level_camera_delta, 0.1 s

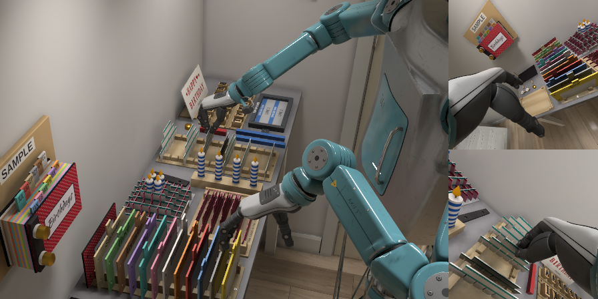R -13 926 1426, -13 99 4, -96 -14 25, 0, tips 14 40 124, 23 51 126, 7 53 124. L 87 749 777, 0 100 0, 100 0 0, 96, tips 15 12 123, 21 -106 124, 4 -106 125. Base. Camera 1016, 2 57 82, 100 -3 0

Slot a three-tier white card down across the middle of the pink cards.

R500487500500500500500t501511496i499497498m500498499
